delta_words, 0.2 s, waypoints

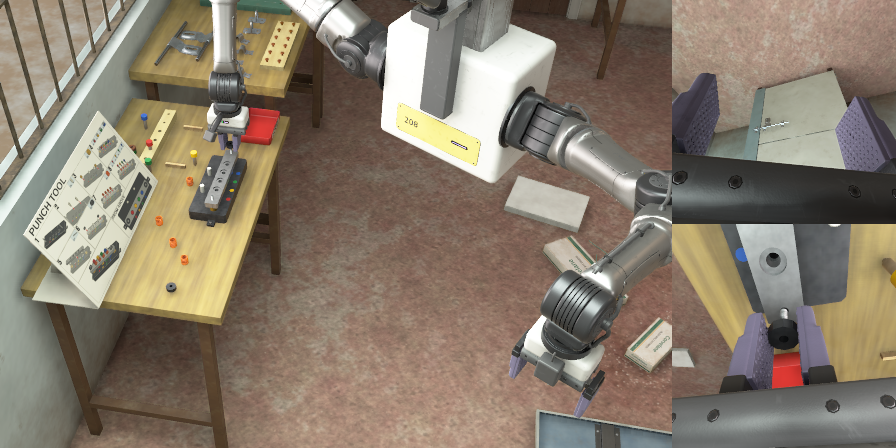R -241 1338 1664, 0 100 0, -99 0 17, 22. L 332 991 694, 0 100 0, 78 0 -62, 94. Base. Camera 1428, 2 70 72, 100 -2 0

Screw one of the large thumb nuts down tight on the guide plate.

R down 4 tipaway 0 close 22 B500500500
